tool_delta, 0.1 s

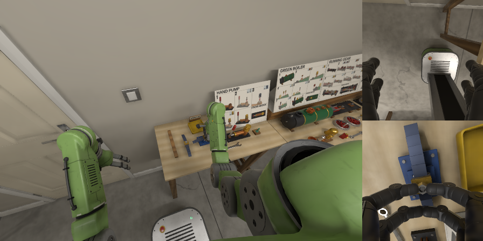R 178 728 464, 0 100 0, -11 0 99, 8, tips 19 -12 130, 18 12 130, -18 6 129, -18 -6 129. L -322 602 209, 0 100 0, 95 0 30, 126, tips 18 74 147, 18 -74 147, -18 -74 147, -18 74 147. Base. Camera 775, 0 77 64, 100 0 0

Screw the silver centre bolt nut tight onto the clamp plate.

R503492500500500558492t500507496i500488493m500490494r500510494 L500500500500500500500 B500500500
